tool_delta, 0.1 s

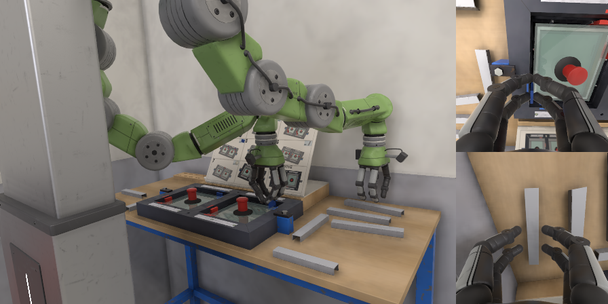R 416 304 914, 0 100 1, -75 1 -66, 32, tips 18 -24 147, 18 24 146, -18 24 147, -18 -24 147. L 95 271 851, 0 100 0, -76 0 64, 0, tips 18 7 146, 18 -6 146, -18 -9 146, -18 9 147. Base. Camera 351, -1 16 99, 100 7 0

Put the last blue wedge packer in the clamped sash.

R500500500500500500499t500500501i500500500m500500500r500500500 L500499504t500498500i500503499m500505498r500495498 B500500500
